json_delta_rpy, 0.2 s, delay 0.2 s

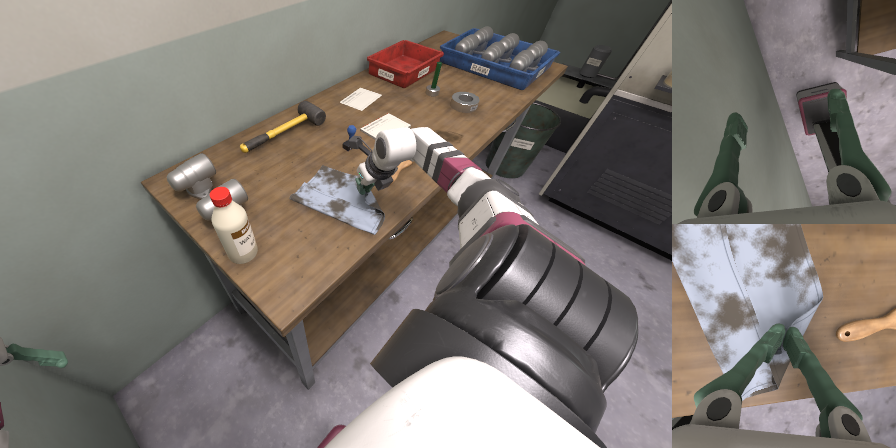R 467 -547 52, 40 -13 -91, -30 -95 0, 1. L 562 212 67, 0 0 -100, 0 -100 0, 100. Camera 103 -55 626, 44 -46 -77, -72 -69 0

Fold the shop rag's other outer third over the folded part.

{"right": {"position": {"x": -9.7, "y": 29.1, "z": 4.2}, "grip": 0.00}, "left": {"position": {"x": 0.1, "y": -0.2, "z": 0.0}}}
